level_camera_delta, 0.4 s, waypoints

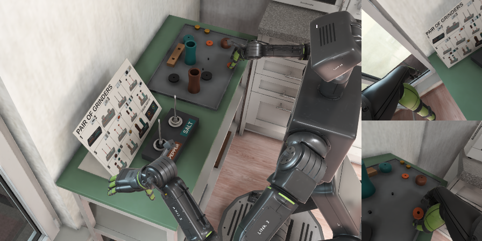R 236 1267 1350, -37 93 8, 19 -1 98, 31, tips 15 15 125, 15 78 126, 7 44 74, -10 40 66, -21 39 60. L -141 1060 571, 0 100 0, 93 0 -36, 96, tips 15 12 123, 21 -106 124, 4 -106 125, -13 -107 122, -28 -104 102. Base. Camera 2085, 0 78 62, 100 0 0

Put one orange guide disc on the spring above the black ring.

R500515500499500500487t500508500i500489500m499500501l500500500 L500500500 B500500500
